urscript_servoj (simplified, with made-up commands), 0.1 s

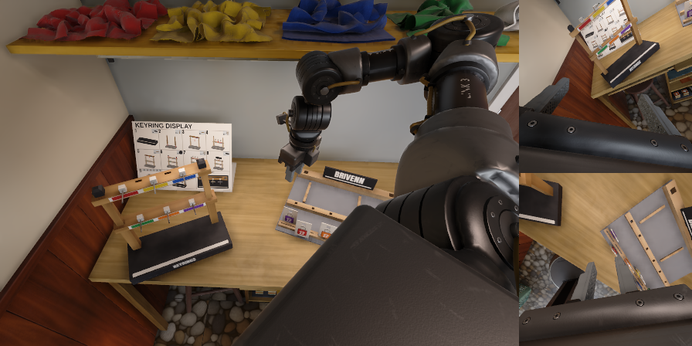R joints 120 75 -129 126 -74 -6 -43, 386 -472 321, 12 -3 -99, 3 -100 4, 30. L joints -27 34 -24 139 -5 -26 150, 341 138 267, 75 -59 -30, -59 -40 -69, 110. Torso joints 927. Base. Head -45 46. Camera 107 -57 825, 49 -49 -72, -71 -71 0
right: servoj([2.0898, 1.3006, -2.2595, 2.2014, -1.2903, -0.1104, -0.7489])
right: rq_move(185)
left: servoj([-0.4774, 0.5896, -0.4155, 2.4286, -0.0917, -0.4519, 2.6229])
left: rq_move(0)
set_torso([0.927])
set_base([0.000, 0.000, 0.0000])
set_head([-0.7863, 0.7979])

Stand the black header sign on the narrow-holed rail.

right: servoj([2.0261, 1.4287, -2.3007, 2.1091, -1.2282, -0.1617, -1.0431])
left: servoj([-0.4765, 0.5893, -0.4154, 2.4318, -0.0918, -0.4560, 2.6232])
set_base([0.000, 0.000, 0.0001])
set_head([-0.7878, 0.7980])
